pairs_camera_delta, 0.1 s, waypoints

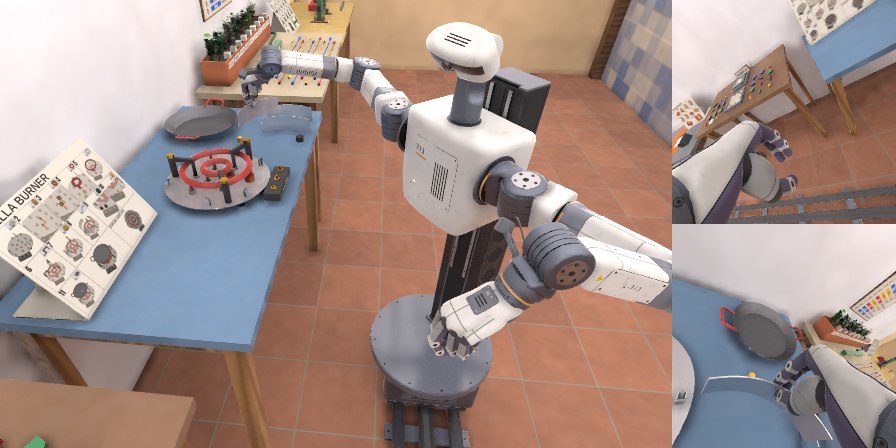R -309 -441 1573, -7 73 68, -71 -52 48, 0, tips 15 42 124, 24 52 126, 7 54 125, -10 43 56, -22 42 51. L 198 197 706, 0 77 63, 98 -12 14, 25, tips 15 -27 124, 24 -67 126, 7 -67 126, -10 -40 66, -21 -40 60. Base. Camera 819, -1 -78 -63

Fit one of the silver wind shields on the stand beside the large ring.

R: position x=-26 y=+32 z=-47 rotation rx=+0.0 ry=-10.8 rz=-8.6 thumb thumb_x=+2 thumb_y=+16 thumb_z=-6 index index_x=-2 index_y=-9 index_z=-4 middle middle_x=-1 middle_y=-7 middle_z=-3 ring ring_x=+0 ring_y=+0 ring_z=+0 little little_x=+1 little_y=-1 little_z=+1 | L: position x=+0 y=+0 z=+0 grip=-1 thumb thumb_x=+0 thumb_y=+0 thumb_z=+0 middle middle_x=+0 middle_y=+0 middle_z=+0 ring ring_x=+0 ring_y=+0 ring_z=+0 little little_x=+0 little_y=+0 little_z=-1 | base forward=+0 left=+0 turn_left=+0.0
